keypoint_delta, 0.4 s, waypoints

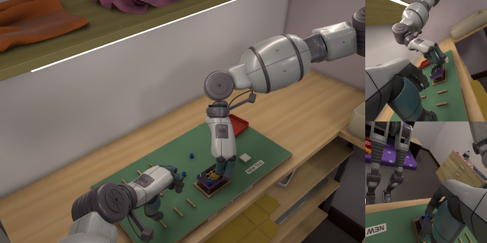R 97 733 666, 0 100 -1, -5 -1 -100, 0, tips 25 43 132, 27 72 135, 9 56 78. L -65 703 545, 18 94 29, -48 34 -81, 62, tips 21 -17 153, 33 -99 154, 9 -99 154. Base. Camera 799, -2 63 78, 100 3 0

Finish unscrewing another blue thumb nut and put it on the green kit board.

R501495501499500496499500505t500503499i501496498m500500500 L501500500497501496502498504t500500500i500500500m500500500 B500500500
